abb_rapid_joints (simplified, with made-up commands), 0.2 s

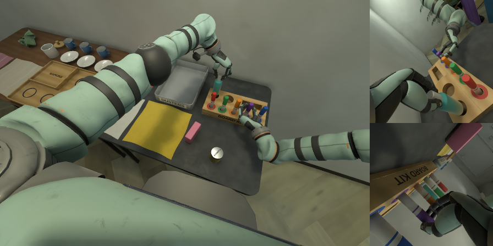R joints 71 43 -121 99 -33 -81 79, 514 -124 120, 100 -8 -4, 8 100 -1, 15, tips 12 25 105, 18 52 105, 3 53 105. L joints 83 10 -63 13 139 -86 -57, 603 27 172, 0 0 -100, 2 100 0, 13, tips 12 -25 105, 17 -50 106, 3 -52 105. Torso joints 326. Base. Head 17 57. Camera 86 20 638, 47 16 -87, 29 -96 -2
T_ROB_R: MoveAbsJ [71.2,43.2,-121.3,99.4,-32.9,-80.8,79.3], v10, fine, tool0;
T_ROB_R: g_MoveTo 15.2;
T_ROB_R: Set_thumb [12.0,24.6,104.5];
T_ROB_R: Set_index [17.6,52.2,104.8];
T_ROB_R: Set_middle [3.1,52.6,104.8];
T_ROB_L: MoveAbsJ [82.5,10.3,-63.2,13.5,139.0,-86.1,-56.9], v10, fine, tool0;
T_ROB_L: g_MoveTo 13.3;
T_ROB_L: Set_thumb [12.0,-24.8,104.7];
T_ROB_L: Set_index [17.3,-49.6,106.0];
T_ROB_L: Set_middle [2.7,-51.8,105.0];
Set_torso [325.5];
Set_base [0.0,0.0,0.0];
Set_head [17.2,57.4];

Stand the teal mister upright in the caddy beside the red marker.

T_ROB_R: g_MoveTo 17.1;
T_ROB_R: Set_thumb [12.0,23.1,104.5];
T_ROB_R: Set_index [17.7,52.8,105.0];
T_ROB_R: Set_middle [3.2,53.4,104.9];
T_ROB_L: MoveAbsJ [82.5,10.4,-63.2,13.7,139.0,-86.0,-56.7], v10, fine, tool0;
T_ROB_L: g_MoveTo 0.1;
T_ROB_L: Set_thumb [14.6,-42.1,99.4];
T_ROB_L: Set_index [16.6,-36.8,101.1];
T_ROB_L: Set_middle [2.9,-46.5,102.9];
Set_base [0.0,0.1,0.0];
